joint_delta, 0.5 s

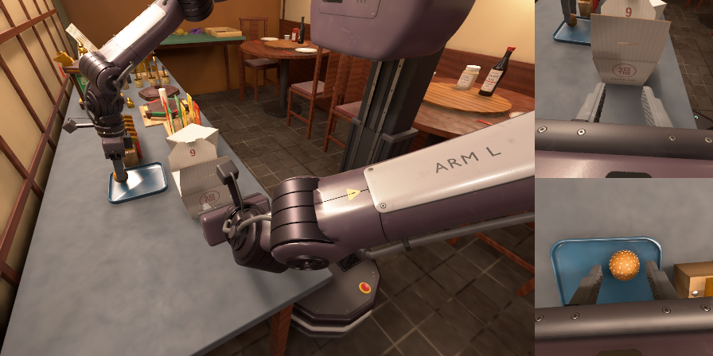R joints 75 19 -124 35 -46 17 -60, 646 -292 804, 15 0 -99, 0 -100 0, 56. L joints 58 53 -96 89 -23 35 -143, 453 84 896, 0 -88 -47, -100 0 0, 46. Torso joints 816. Base. Camera 544 431 1237, -39 -69 -61, -88 48 2

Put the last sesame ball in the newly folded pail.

R463457482413517537493500 B500500500
